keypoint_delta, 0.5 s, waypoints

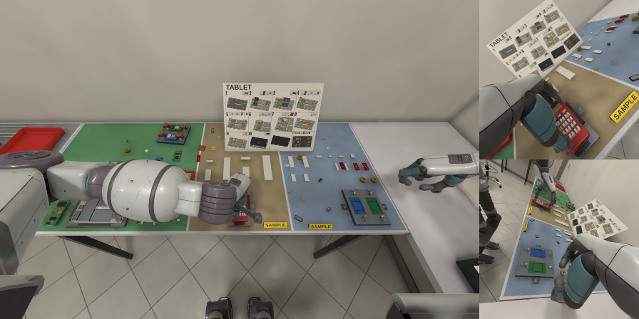R 579 531 293, 0 100 1, -90 -1 43, 12, tips 24 35 133, 26 80 135, 9 54 93. L 2 611 278, 1 100 0, -27 0 -96, 94, tips 21 0 153, 30 -115 155, 6 -115 154. Base. Head 0 53. Camera 667, 0 80 60, 100 0 0

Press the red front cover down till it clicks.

R500501500t500501500i500499500m500500500 L502502498531500503466499502t500500500i500500500m500501500
